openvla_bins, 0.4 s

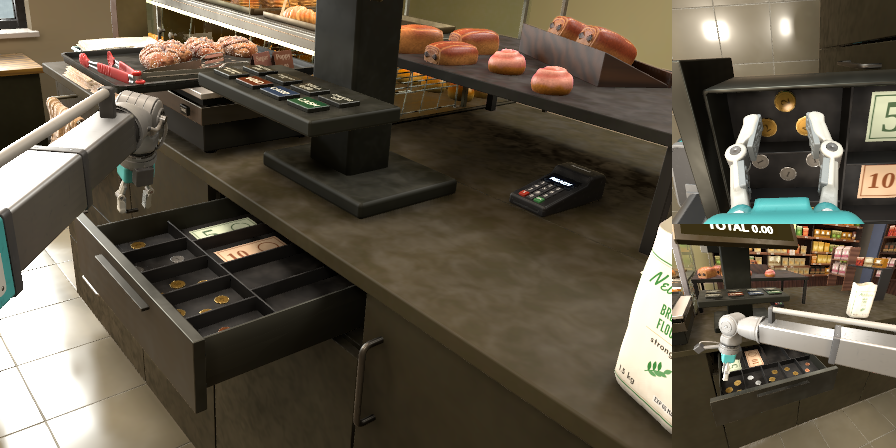R -380 -37 1249, -22 78 59, 79 -22 57, 35. Camera 1499, 6 -91 -42

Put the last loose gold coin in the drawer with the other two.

130 99 115 129 128 129 128
